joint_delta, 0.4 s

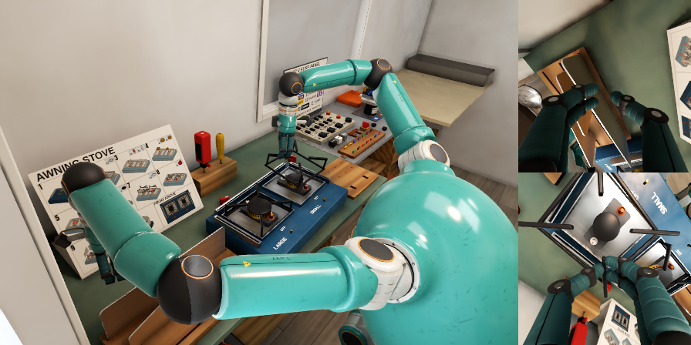R joints 151 69 -103 103 -60 84 107, 494 -156 195, 1 1 -100, -67 74 0, 0, tips 0 -9 144, 12 8 147, -12 7 146. L joints 122 86 -84 72 -75 99 -21, 560 444 152, -6 -2 -100, 82 -57 -4, 16, tips 0 17 145, 12 -16 146, -12 -16 147. Torso joints 348. Base. Camera 47 699 752, 44 -71 -55, -83 -56 5

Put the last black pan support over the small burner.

R485491500488508502487500t500531479i500471482m500473484 L500499500499500500500501t500499500i500500500m500500500
